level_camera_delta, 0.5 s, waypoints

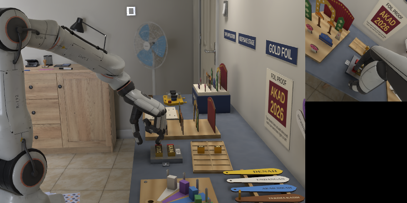R -25 446 1274, -4 100 1, 100 4 1, 25, tips 21 33 177, 22 97 178, 9 61 105, -14 57 93, -31 56 84. Base. Camera 1298, -1 23 97, 100 3 0

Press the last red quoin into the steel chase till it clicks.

R497526492499501502502t500500500i498503500m500500500r500499500l501500500 B500500500
